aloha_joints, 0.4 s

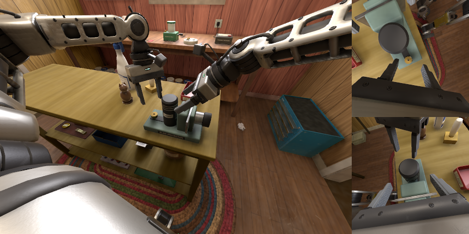R joints 124 -2 -129 84 2 36 -72, 415 163 1053, -12 67 -73, 98 18 0, 100. L joints 120 64 -115 106 114 -89 -79, 393 283 1036, -12 -15 -98, -88 47 3, 60. Torso joints 420. Base. Head 27 45. Camera 112 37 1295, 63 32 -71, 45 -89 0
[2.100, 1.115, -2.004, 1.849, 1.994, -1.550, -1.380, 0.55, 2.170, -0.032, -2.258, 1.462, 0.037, 0.622, -1.262, 0.91, 0.420, 0.000, 0.000, 0.000, 0.472, 0.783]

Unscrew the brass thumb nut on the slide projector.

[2.004, 1.114, -1.995, 1.834, 1.951, -1.513, -1.667, 0.55, 2.171, -0.032, -2.257, 1.462, 0.037, 0.624, -1.262, 0.91, 0.420, 0.000, 0.000, 0.000, 0.471, 0.780]
